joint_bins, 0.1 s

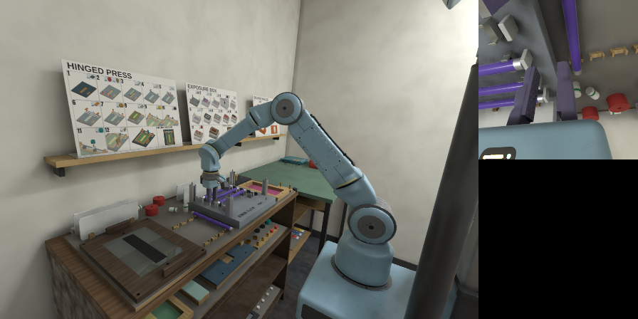R joints -6 37 5 92 -20 60 -3, 605 90 905, 0 0 -100, 1 100 0, 22. Torso joints 459. Base. Camera 63 704 1254, 54 -81 -21, -82 -57 6

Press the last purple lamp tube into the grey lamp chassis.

125 129 128 134 130 120 134 80 128 128 128 128
